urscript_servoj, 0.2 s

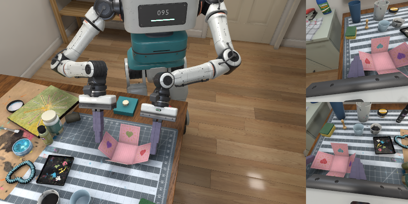R joints 31 46 -28 118 -148 91 61, 542 -298 73, 59 -9 -80, -34 -93 -15, 0. L joints 66 4 -78 81 -153 70 58, 610 -102 58, 67 -24 -71, -34 -94 -1, 0. Torso joints 269. Base. Camera 1038 -154 767, -69 8 -72, 13 99 -1
servoj([0.5427, 0.7969, -0.4973, 2.0650, -2.5872, 1.5870, 1.0564]) # right
rq_move(255) # right
servoj([1.1520, 0.0640, -1.3636, 1.4120, -2.6671, 1.2148, 1.0182]) # left
rq_move(255) # left
set_torso([0.269])
set_base([0.000, 0.000, 0.0000])

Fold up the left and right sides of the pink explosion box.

servoj([0.4755, 0.7952, -0.4168, 2.0756, -2.5301, 1.4706, 1.0946]) # right
servoj([1.1513, 0.0645, -1.3625, 1.4120, -2.6665, 1.2125, 1.0172]) # left
rq_move(254) # left
set_base([0.000, 0.000, -0.0001])
